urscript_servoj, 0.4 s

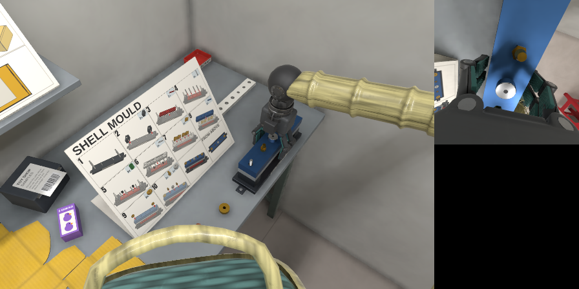R joints 124 31 64 107 -63 -76 -88, 685 -46 63, -1 1 -100, -44 -90 0, 76. Torso joints 405. Camera 83 -3 778, 62 13 -78, 20 -98 0
servoj([2.1604, 0.5420, 1.1112, 1.8633, -1.1078, -1.3196, -1.5434])
rq_move(82)
set_torso([0.405])

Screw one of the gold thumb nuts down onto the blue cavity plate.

servoj([2.1737, 0.5423, 1.1153, 1.8585, -1.0944, -1.3308, -1.5487])
